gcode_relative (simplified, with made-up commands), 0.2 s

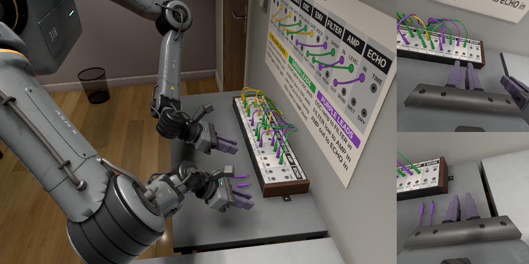R 476 -164 76, 80 1 -59, 2 -100 0, 16. L 464 0 133, 86 -4 -51, -2 -100 3, 16. Base. Camera 333 -645 729, 3 78 -63, 99 -9 -5

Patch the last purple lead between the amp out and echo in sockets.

T2 G91 G1 X-0.2 Y-7.3 Z-27.0 A1.1 B0.0 C1.2 S16.5
